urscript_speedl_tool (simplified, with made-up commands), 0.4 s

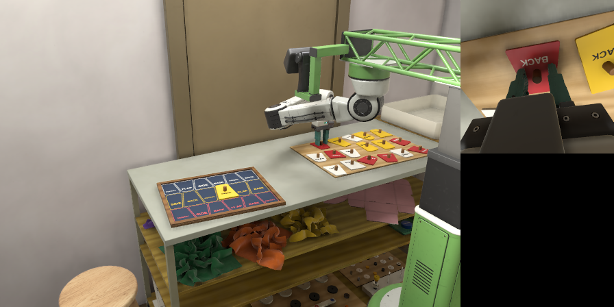R 428 733 1825, 0 100 0, 92 0 38, 33. Base. Camera 762, -1 39 92, 100 3 0

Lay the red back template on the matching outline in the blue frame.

speedl(in_tool([0.000, 0.000, 0.000, 0.02, 0.01, 0.00]), a=5)
rq_move(254)
set_base([0.000, 0.000, 0.000])
